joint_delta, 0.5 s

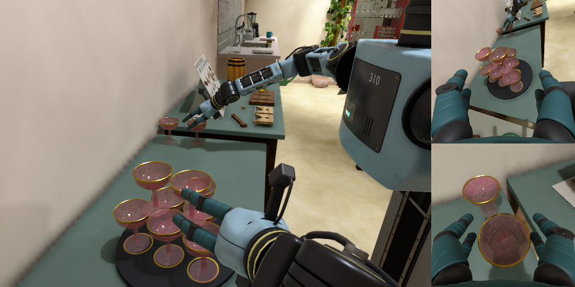R joints 41 84 -66 87 39 -30 154, 541 -592 112, 67 -33 -66, -44 -90 0, 96, tips 19 -56 131, 19 56 131, -19 57 131, -19 -57 131. L joints -14 37 34 127 -73 87 -166, 378 244 275, 32 -86 -40, -91 -17 -38, 112, tips 19 66 131, 19 -66 131, -19 -66 131, -19 66 131. Torso joints 691. Base. Camera 377 568 544, 6 -90 -42, -100 -7 2

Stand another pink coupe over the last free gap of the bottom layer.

R500500500500500500500485t500510500i500491500m500491500r500510500 B500500500
